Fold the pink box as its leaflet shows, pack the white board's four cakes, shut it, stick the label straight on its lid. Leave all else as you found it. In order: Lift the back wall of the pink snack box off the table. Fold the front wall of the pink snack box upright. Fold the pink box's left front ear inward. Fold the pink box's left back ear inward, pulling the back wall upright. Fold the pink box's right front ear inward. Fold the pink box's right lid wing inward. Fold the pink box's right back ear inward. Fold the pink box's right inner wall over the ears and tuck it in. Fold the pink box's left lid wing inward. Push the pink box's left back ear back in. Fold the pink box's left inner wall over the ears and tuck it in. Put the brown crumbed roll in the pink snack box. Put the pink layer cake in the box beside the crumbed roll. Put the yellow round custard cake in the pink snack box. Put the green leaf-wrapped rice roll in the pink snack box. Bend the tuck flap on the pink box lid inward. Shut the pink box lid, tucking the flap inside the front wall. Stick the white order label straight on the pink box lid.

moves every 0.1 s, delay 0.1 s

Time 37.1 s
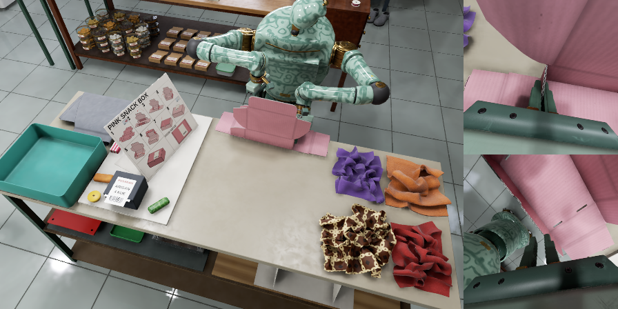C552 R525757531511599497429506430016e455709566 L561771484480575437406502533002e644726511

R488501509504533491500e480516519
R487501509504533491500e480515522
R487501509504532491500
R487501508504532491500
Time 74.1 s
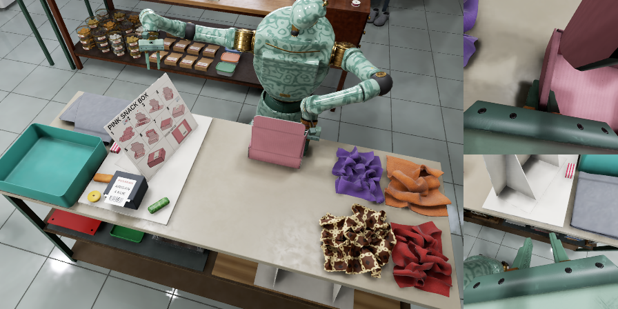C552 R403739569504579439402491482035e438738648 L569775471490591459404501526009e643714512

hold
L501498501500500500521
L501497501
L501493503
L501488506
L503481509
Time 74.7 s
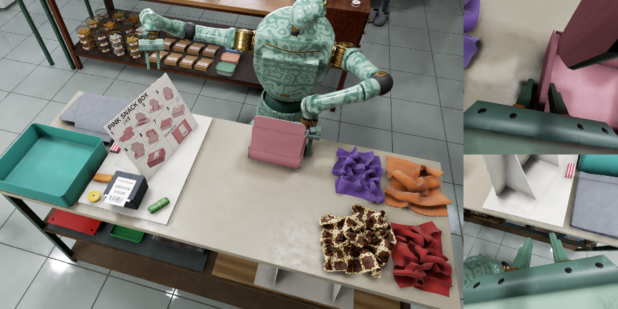C552 R403739569504579439402492482035e438738648 L569774472490591459404501526030e644714513

L506474512
L510469516
L514467519
L519466521
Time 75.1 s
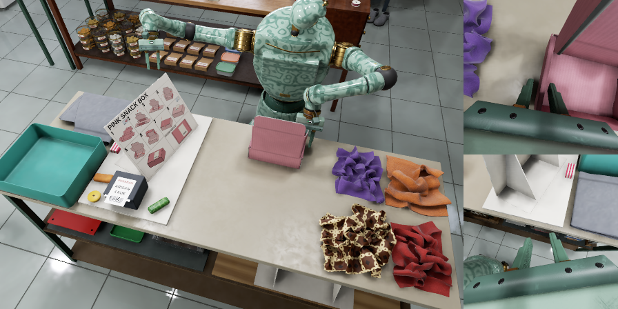C552 R403739569504579439402492482035e438738648 L571764477490591459404501526030e647708515

L523465522
L520472518
L511486510
hold
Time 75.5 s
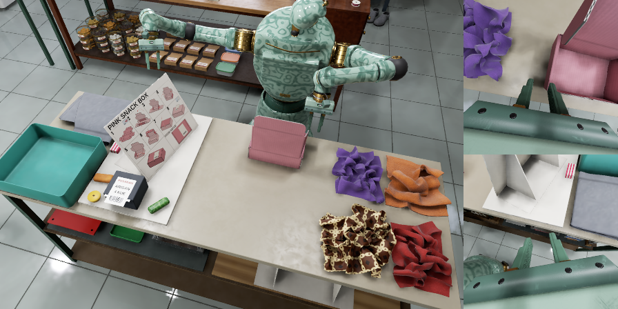C552 R403739569505579439402492482035e438738648 L580751485489591459404501527030e656701521

hold
hold
R500499501500500500517 L517492511500501500500
L535485522499503501500
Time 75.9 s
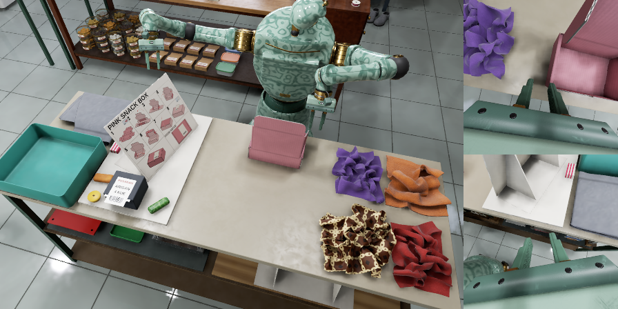C552 R403739569504579439402492482035e438738648 L580750486490591459404501527030e657701522

L544482528499505501500
L544483528499505500500
R500500500 L542483527500505500500
L542482527500505500500e539519530
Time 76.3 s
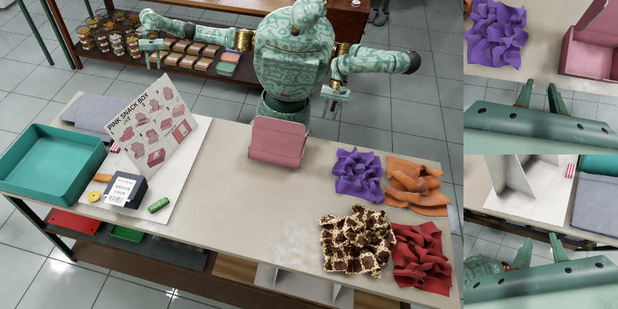C552 R403739569505579439402492482035e438738648 L597744496486590458405501532030e674702532

L543482527500505501500e535526529
L543483527499504500500e533528530
L542483527499504500500e528526531
L542483527500505500500e524526531
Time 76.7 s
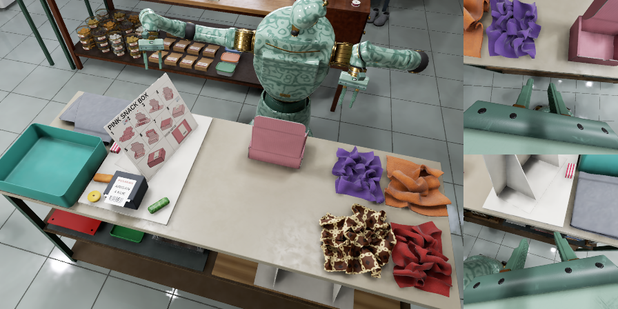C552 R403739569505579439402492482052e438738648 L615736507482589458408500539030e690712545

L543483527500505500500e521525532
L543483527500504500500e517523533
L543483527499504500500
L541484526499505500500
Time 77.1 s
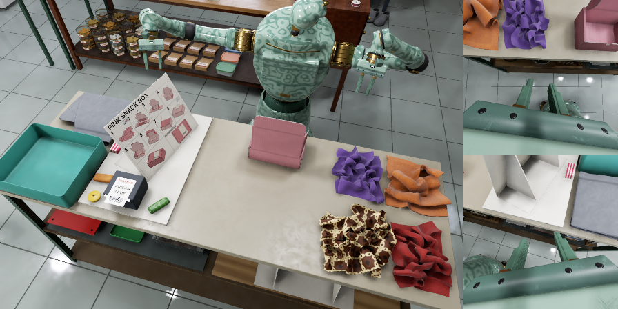C552 R403739569505579439402492482052e438738648 L635729519478588458411500546030e701726563

L526490516
hold
hold
hold
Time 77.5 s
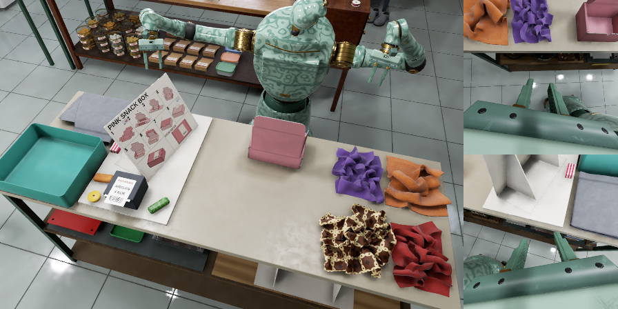C552 R403739569505579439402492482052e438738648 L643725525477588458413500549030e702729567

L501499501
B500498502
B500493506
B499487510
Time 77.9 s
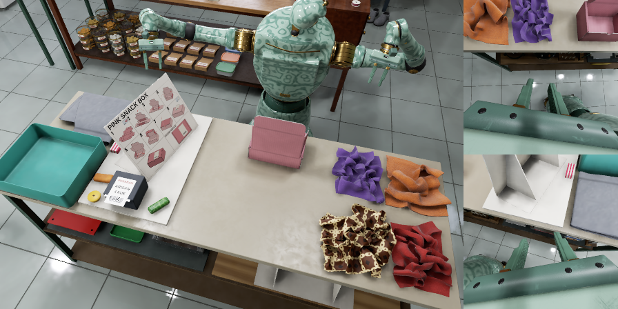C552 R403739568505579439402492482052e438738648 L644725525477588459413500549030e702729567

B498482513
B498477517
B498473521
B498469524
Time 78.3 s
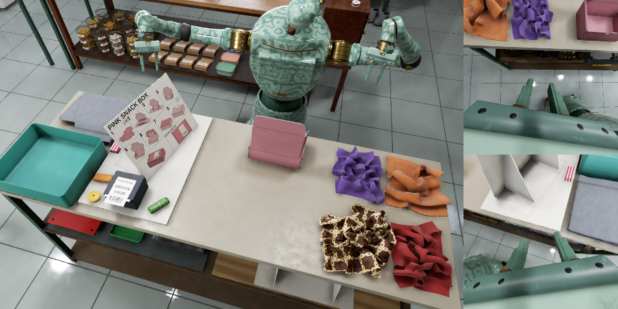C552 R399739564507579439403491478052e431738645 L641725530479588458411500545030e698729574

B497464528
B497459531
B497455534
B497452537
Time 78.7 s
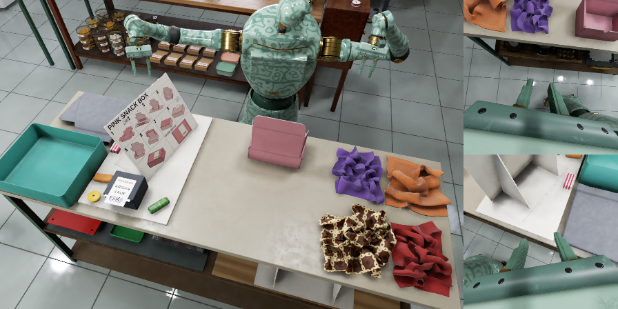C552 R392739555512579440405492470052e416738637 L635725540482588456407500538030e689729588

B497449540
B497446542
B497443543
B497441545
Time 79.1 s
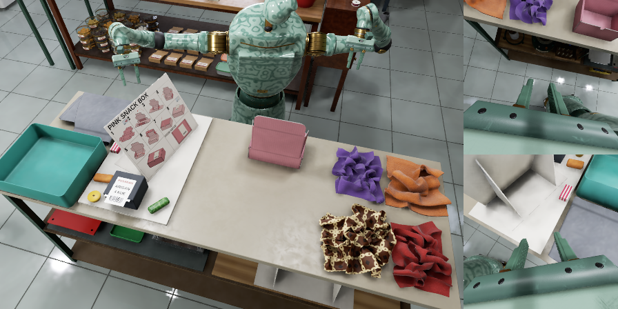C552 R382739540519579442409492459052e397738625 L626725554487588454404500527030e673729608

B497440546
B497439547
B497437548
B497438547
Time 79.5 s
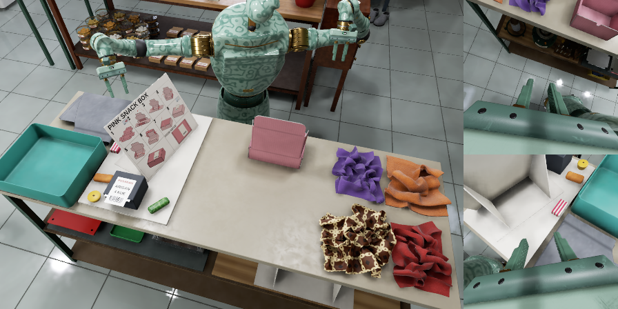C552 R373739521526579445416491447052e376738607 L612725568494588453401500513030e651729628

B497438548
B497437549
B497438548
B497439546
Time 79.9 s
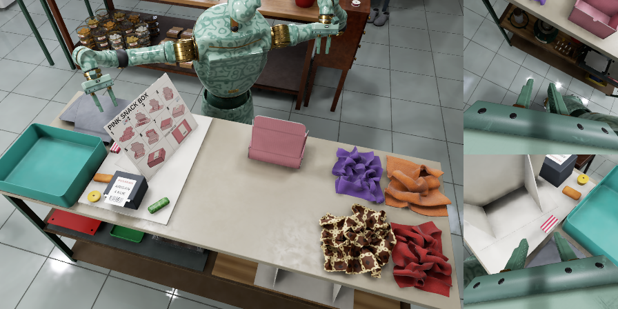C552 R366739500534579449424492436052e357738586 L596725581501588453400500499030e627729646

B497441545
L500500500 B497444543
B497446541
B497450538
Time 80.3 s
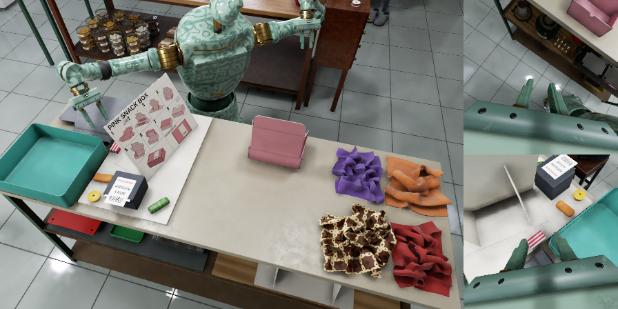C552 R362739480540579454433492426052e341738563 L579725591507588453401500486030e601729659

B497453537
B497457533
B497461530
B497464528
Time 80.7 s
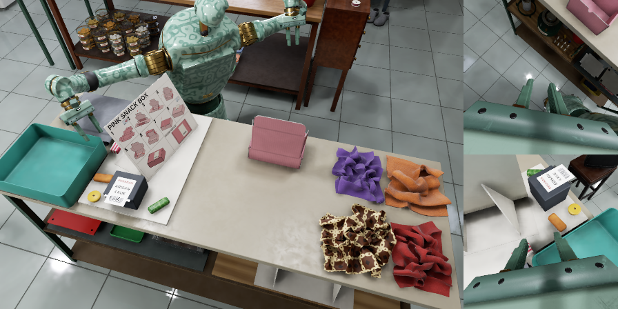C552 R361739463545579459442492419052e331738544 L565725597512588454403500475030e579729668

B498469524
B498474520
B498479516
B499483513
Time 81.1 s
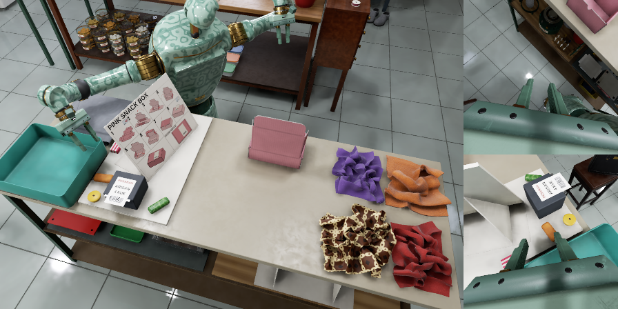C552 R361739452548579463448492415052e326738531 L555725600515588455405500468030e564729672

B499489508
B499494504
hold
hold
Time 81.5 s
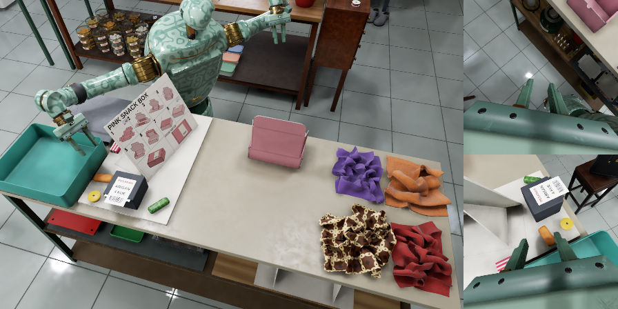C552 R361740448549579464450492414052e324738526 L551725601517588456406500466030e558729673

hold
hold
R499494501e496487507 L499494501e498494503
R498486502e492470513 L498487502e496486505
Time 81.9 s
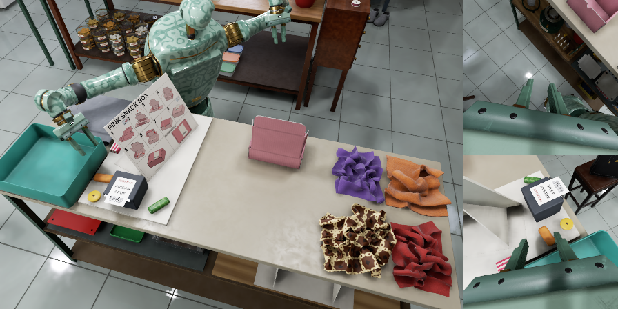C552 R361739448549579464450492414052e324738526 L551725601517588456406500466030e558729673

R498477503499500500500e490458515 L498479503499500499500e495478507
R499473502e492454514 L499474503e495473507
R500470500e494454510 L500470501e496469504
R499470500e496456507 L500470500e498470501
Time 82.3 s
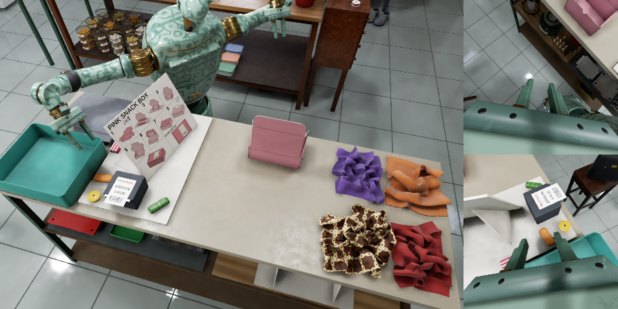C552 R361731449549579463450491414052e321723531 L551717602517587455406501466030e556720675

R500474500e497463506 L500474500e498474502
R500479500e497467505 L500478500e497476503
R500481500e497469505 L500481499e497478504
R500482499e498468505 L501482499500500501500e497479503
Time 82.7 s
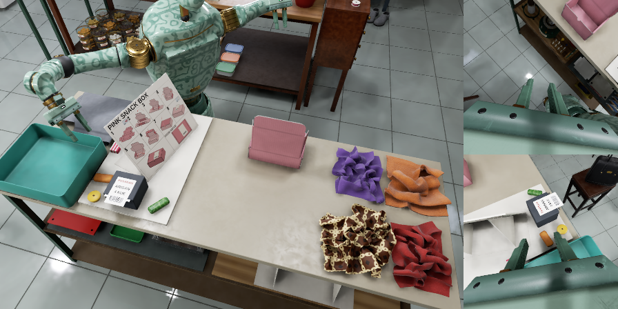C552 R361718449549579463450491414052e319703534 L551705602517588455406501466030e555706677

R501486499e498468505 L501486499e497481504
R501494499e498473505 L501494499e497487505
R500499499500500500500e499485503 L500499499e498495503
L500500500500500500500e500499501
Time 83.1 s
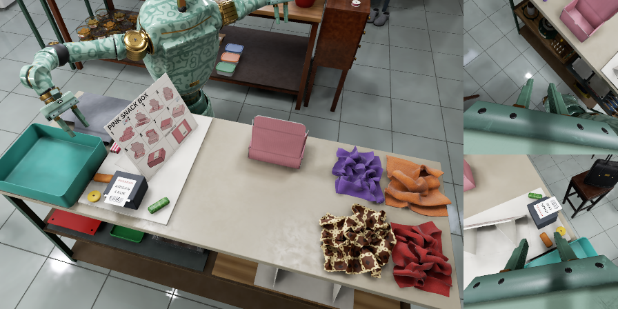C552 R361714448549579464450491414052e319693535 L551700602516588455406500466030e554700678

Le501500499
Le500500499
hold
hold
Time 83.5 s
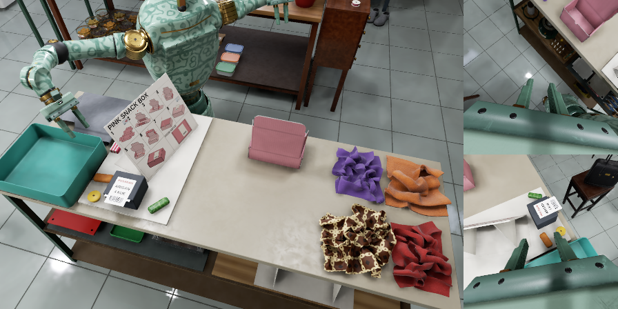C552 R361715448549579464450492414052e319692535 L551700601516588455406500466030e554700678

R503523495501495501500
R507547489503490503500
R509558486504488506500
R509559487505487509500
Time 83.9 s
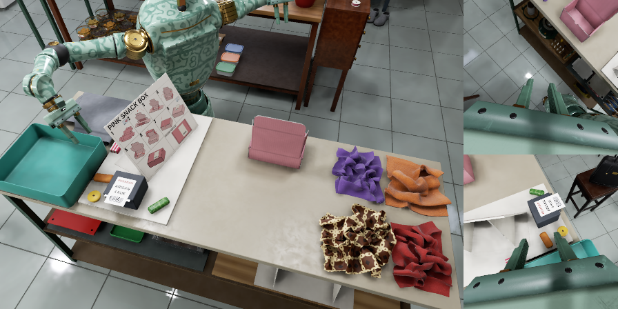C552 R363724446550581469456492410052e320694532 L551700602516588455406500466030e554700678

R508557490507487512500
R507557491508488515500
R505559492509488519500
R504555494508489520500 L500500500
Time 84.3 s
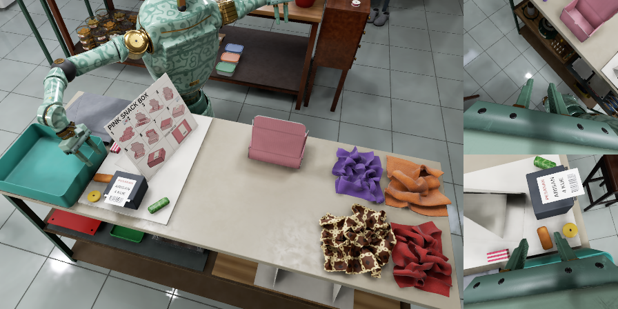C552 R366749441541590486475496403052e328706519 L551700602516588455406500466030e554700678

R503533497505493513500
R501511500
R499499501500500502500
hold
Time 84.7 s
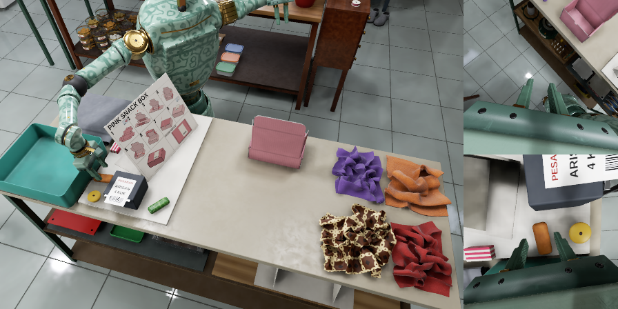C552 R367764439524597497486500401052e336715511 L551700601516588455406500466030e554700678

R500499500
R500501500
R500510500503499499500
R502520500506498499500
